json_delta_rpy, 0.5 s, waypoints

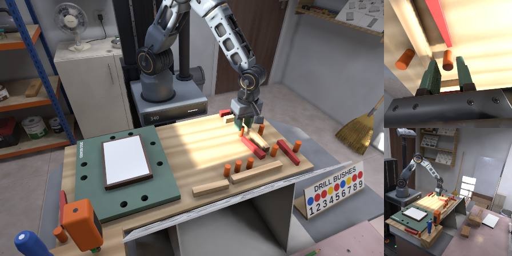R 399 236 918, 0 0 -100, 0 -100 0, 30. Base. Camera 932 -168 1420, -72 28 -63, 35 94 1

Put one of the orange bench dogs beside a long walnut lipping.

{"arm": {"position": {"x": 0.0, "y": 0.0, "z": -14.0}, "rotation": {"roll": -0.3, "pitch": -0.2, "yaw": 0.1}, "grip": 0.14}, "base": {"forward": 0.5, "left": 0.0, "turn_left": 0.0}}
